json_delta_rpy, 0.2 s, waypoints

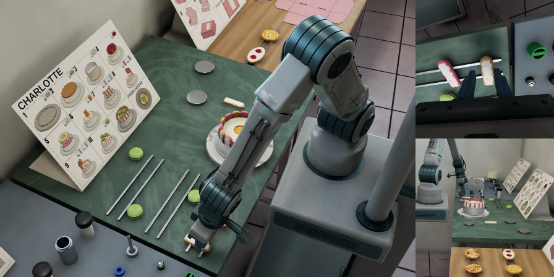R 292 351 46, 21 -5 -98, 18 98 -2, 31. Base. Camera 40 898 1065, 27 -62 -74, -92 -39 -1

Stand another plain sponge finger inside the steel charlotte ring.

{"arm": {"position": {"x": -1.2, "y": 3.7, "z": -2.3}, "rotation": {"roll": 0.6, "pitch": 0.2, "yaw": 1.5}}, "base": {"forward": -0.2, "left": 0.0, "turn_left": 0.0}}
